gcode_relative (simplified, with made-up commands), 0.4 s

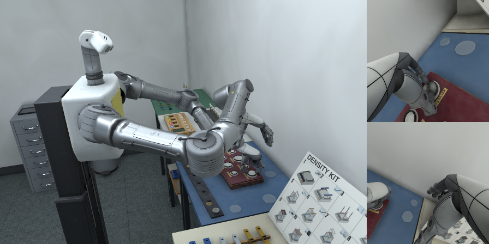R 647 -116 273, 0 0 -100, 100 0 0, 104, tips 9 -10 133, 25 112 135, 7 113 135, -11 113 131. L 688 17 42, 1 -1 -100, -96 27 -1, 15, tips 16 -30 123, 18 -72 124, 7 -49 68, -11 -46 60. Base. Camera 335 -1167 851, 4 91 -40, 100 -7 -6

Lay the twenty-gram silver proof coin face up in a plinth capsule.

T2 G91 G1 X0.0 Y0.0 Z0.0 A0.0 B0.0 C0.0 S15.4
T2 M100 (thumb) 0.0 18.0 6.0
T2 M100 (index) -2.8 -17.6 7.3
